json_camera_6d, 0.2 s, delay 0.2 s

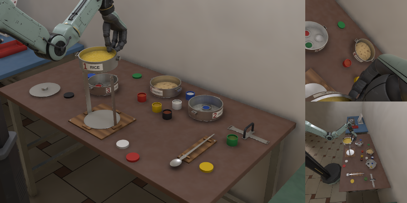R -186 -234 1750, -13 99 10, 59 -1 80, 0, tips 19 48 149, 27 67 149, 4 67 149, -16 59 143. Base. Camera 999, -2 -87 -49
{"arm": {"position": [-0.186, -0.234, 1.750], "rotation": [-0.794, -0.160, 0.586, 0.594, -0.005, 0.804], "gripper": 0.000, "thumb": [0.019, 0.048, 0.149], "index": [0.027, 0.067, 0.149], "middle": [0.004, 0.067, 0.149], "ring": [-0.016, 0.059, 0.143]}, "base": [0.000, 0.000, 0.000]}

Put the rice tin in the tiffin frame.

{"arm": {"position": [-0.172, -0.224, 1.743], "rotation": [-0.595, -0.260, 0.761, 0.769, 0.094, 0.633], "gripper": 0.000, "thumb": [0.025, 0.081, 0.134], "index": [0.026, 0.044, 0.139], "middle": [0.005, 0.060, 0.146], "ring": [-0.016, 0.059, 0.143]}, "base": [0.000, 0.000, 0.000]}
